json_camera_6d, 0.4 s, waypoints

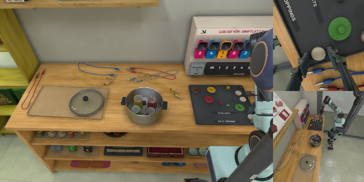R 691 147 1174, 4 68 73, 10 -73 67, 52. Base. Camera 1006, -3 -68 -73
{"arm": {"position": [0.691, 0.147, 1.174], "rotation": [-0.994, -0.049, 0.093, 0.100, -0.732, 0.675], "gripper": 0.052}, "base": [0.000, 0.000, 0.000]}

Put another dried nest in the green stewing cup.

{"arm": {"position": [0.690, 0.145, 1.172], "rotation": [-0.994, -0.044, 0.099, 0.099, -0.735, 0.671], "gripper": 0.039}, "base": [0.000, 0.000, 0.000]}
